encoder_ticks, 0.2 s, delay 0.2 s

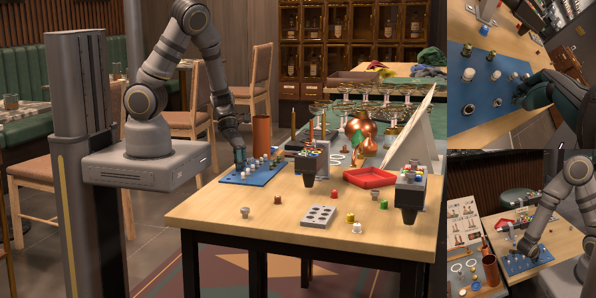R joints -9 26 49 140 -66 63 160, 278 148 14, 0 -1 -100, 65 -76 0, 5, tips 13 30 105, 20 47 106, 5 48 106. Torso joints 519. Base. Camera 857 -1341 488, -38 89 -25, 92 38 -3
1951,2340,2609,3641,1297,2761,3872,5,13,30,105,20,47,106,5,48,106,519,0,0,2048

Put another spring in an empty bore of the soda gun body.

1967,2312,2625,3644,1321,2759,3845,0,13,36,103,20,45,105,5,44,105,519,0,0,2048
